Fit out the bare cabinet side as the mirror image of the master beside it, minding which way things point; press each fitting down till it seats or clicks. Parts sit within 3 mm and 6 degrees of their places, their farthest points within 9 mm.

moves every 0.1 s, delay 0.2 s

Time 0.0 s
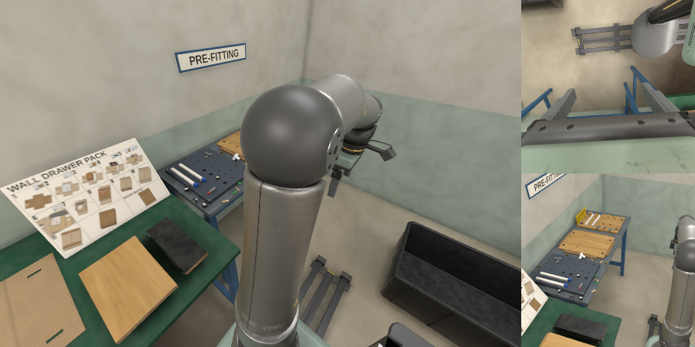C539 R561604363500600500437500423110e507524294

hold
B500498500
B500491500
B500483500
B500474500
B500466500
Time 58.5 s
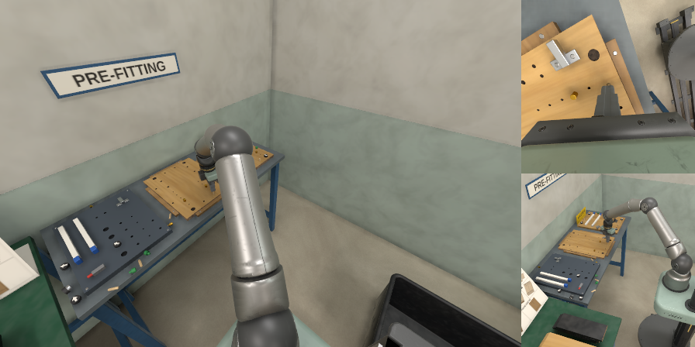C539 R444663418499600500551500414000e483561349

R501519498498500499500
R501519497
hold
hold
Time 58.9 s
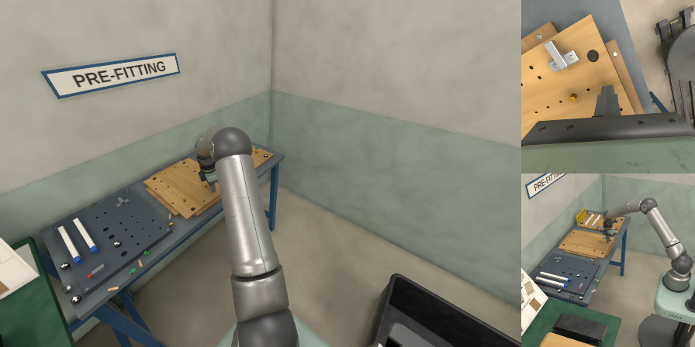C539 R444664418500600499551500414000e482562350

hold
R501507498
R501500498
R500494498
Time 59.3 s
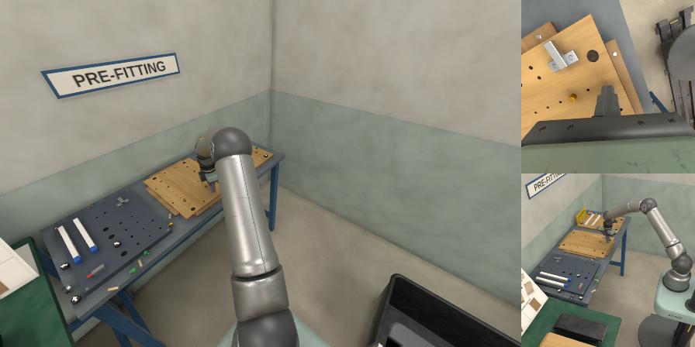C539 R444664418500600499551499414000e482562350

R497487495499500501500
R485483484496500507500
R473483470492499513521
R465489461489499517500
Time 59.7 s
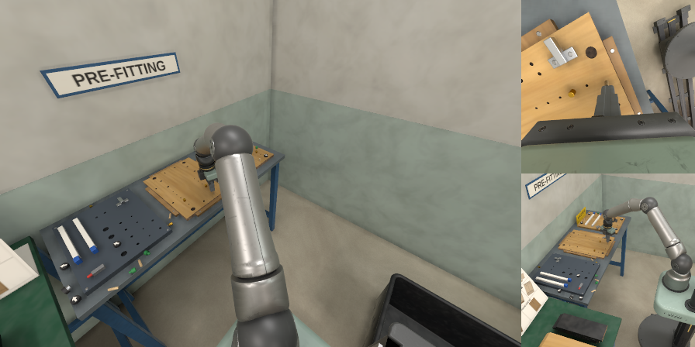C539 R441659414496600496551499414000e484559348

R461498456488499519500
R459504454488499520500
R459507454488499521500
R461511457488499520500
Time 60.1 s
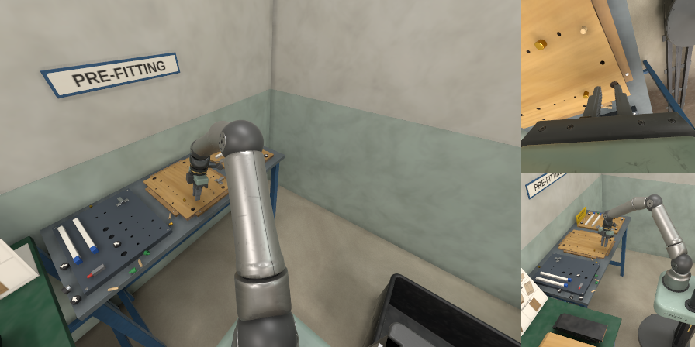C539 R427657398473595482553499415021e489556347

R464513461489499518500
R473513470492499513500
R484512482495500508500
R492509491497500505500
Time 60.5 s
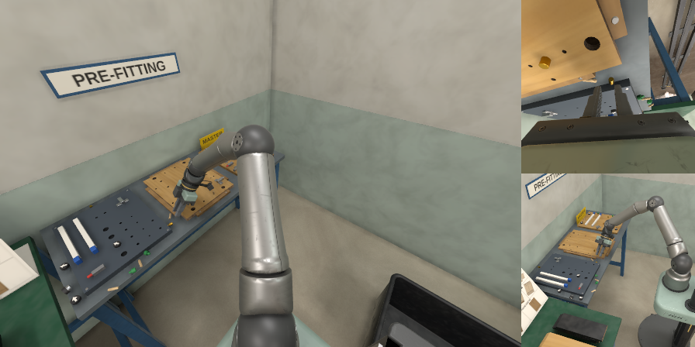C539 R411662381450580467555500416021e496561352

R498506497
hold
R500501500
hold
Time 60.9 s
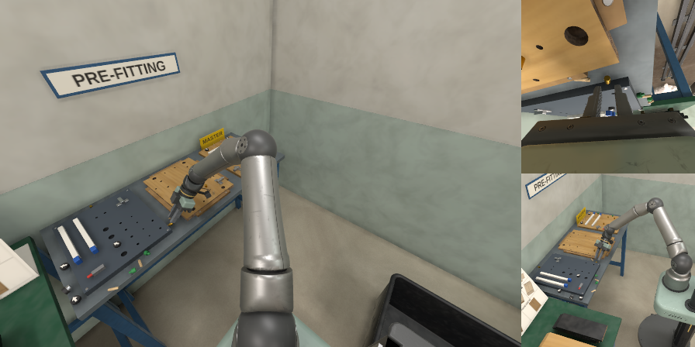C539 R408665377445575464555500416021e498566355

hold
R498504499
R497508499
R497510499
R497509499
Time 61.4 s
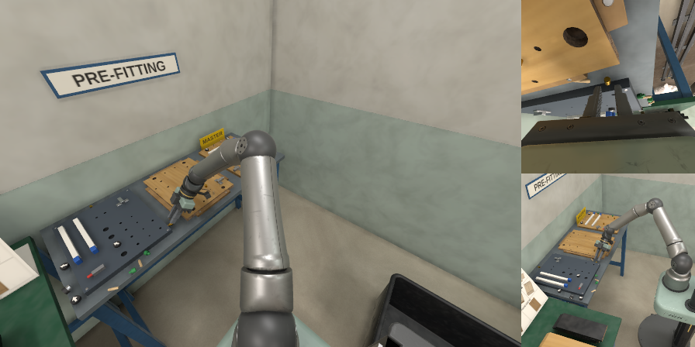C539 R407667377445575464555500416021e497567356

R497508499
R497506499
R498504499
hold
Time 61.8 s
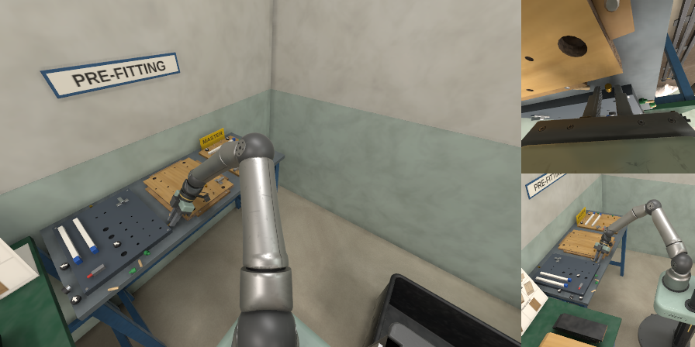C539 R406670376445575464555500416021e496569357

R500501500
R500500500500500500479
hold
hold
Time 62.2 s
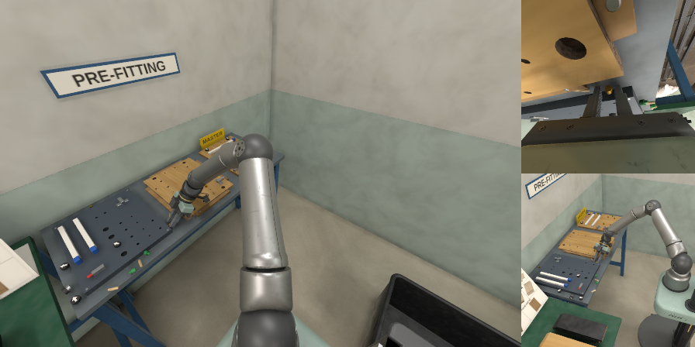C539 R405671376445575464555500416010e496570357

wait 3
R500489500
R501478503501500499500
R504478515507500492500
R505484529514499484500
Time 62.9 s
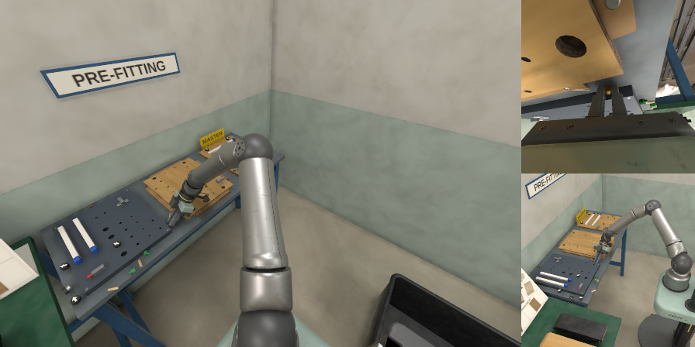C539 R405669376445575464555500416010e496569356

R507489538518499479500
R509493545521499475500
R510495549522498473500
R509496549522498473500
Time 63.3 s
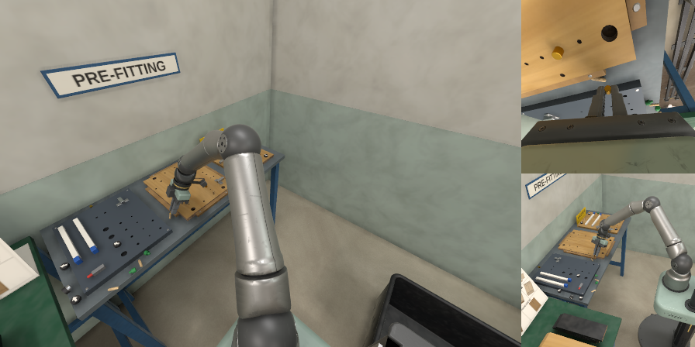C539 R408661387462590478556503417010e485559348

R510497549522498473500
R510498548522498472500
R510500548522498471500
R510501549521498471500
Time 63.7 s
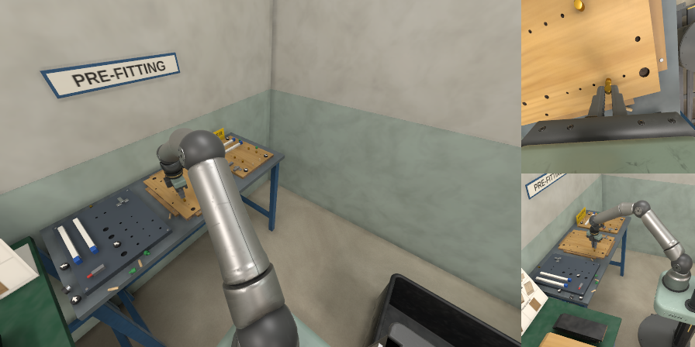C539 R412659408501600508560506420010e465561342

R510503549520499472500
R509505546519499473500
R507508536516499478500
R505510524511499484500
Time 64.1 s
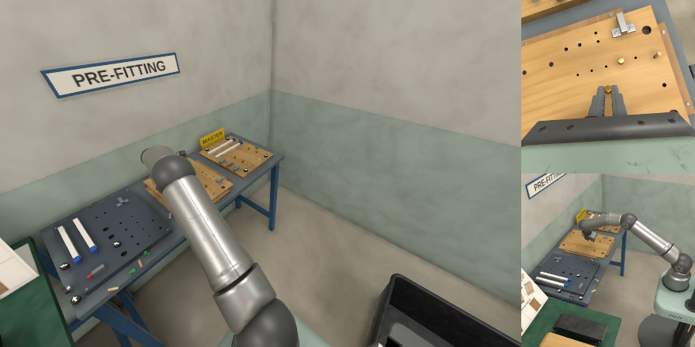C539 R417659429540584537564503423010e446578341

R503509512505499491500
R501507504
hold
hold
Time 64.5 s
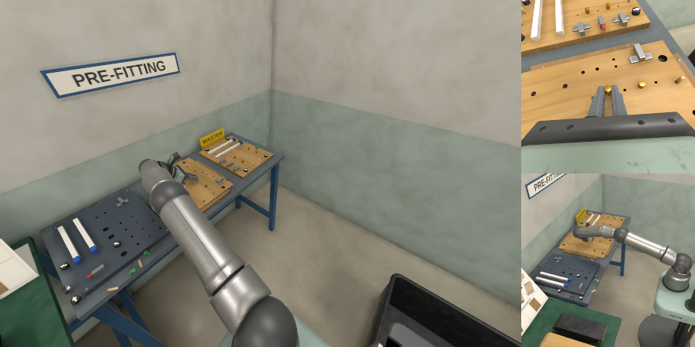C539 R419663440558565550565500424010e438598343

hold
hold
R501502500
R501504500500500501500
R501504500
